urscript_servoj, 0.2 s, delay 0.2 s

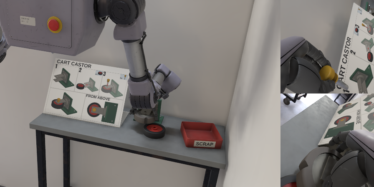R joints 11 10 85 48 -96 -88, 433 -238 84, 0 1 -100, -3 100 1, 96, tips 21 -10 123, 27 119 116, 5 108 123, -16 103 121, -42 114 94. L joints 21 30 122 58 -102 -18, 486 291 371, 0 0 -100, -67 74 0, 5, tips 15 -38 122, 22 -63 125, 5 -53 124, -11 -53 122, -30 -55 110. Torso joints 635. Base. Camera -872 -502 744, 90 21 -38, 26 -96 9
servoj([0.2004, 0.1769, 1.4779, 0.8332, -1.6838, -1.5380]) # right
rq_move(0) # right
set_thumb([0.021, -0.010, 0.123]) # right
set_index([0.027, 0.119, 0.116]) # right
set_middle([0.005, 0.108, 0.123]) # right
set_ring([-0.016, 0.103, 0.121]) # right
set_little([-0.042, 0.114, 0.094]) # right
servoj([0.3600, 0.5207, 2.1227, 1.0094, -1.7782, -0.3117]) # left
rq_move(243) # left
set_thumb([0.015, -0.038, 0.122]) # left
set_index([0.022, -0.063, 0.125]) # left
set_middle([0.005, -0.053, 0.124]) # left
set_ring([-0.011, -0.053, 0.122]) # left
set_little([-0.030, -0.055, 0.110]) # left
set_torso([0.635])
set_base([0.000, 0.000, 0.0000])

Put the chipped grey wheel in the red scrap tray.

servoj([0.1806, 0.1798, 1.5072, 0.8352, -1.6893, -1.5287]) # right
rq_move(6) # right
set_thumb([0.016, 0.021, 0.127]) # right
set_middle([0.005, 0.089, 0.124]) # right
set_ring([-0.014, 0.083, 0.123]) # right
servoj([0.3597, 0.5213, 2.1236, 1.0103, -1.7784, -0.3106]) # left
rq_move(255) # left
set_thumb([0.023, -0.070, 0.106]) # left
set_index([0.019, -0.030, 0.109]) # left
set_middle([0.005, -0.050, 0.123]) # left
set_ring([-0.012, -0.054, 0.122]) # left
set_base([0.000, 0.000, -0.0001])
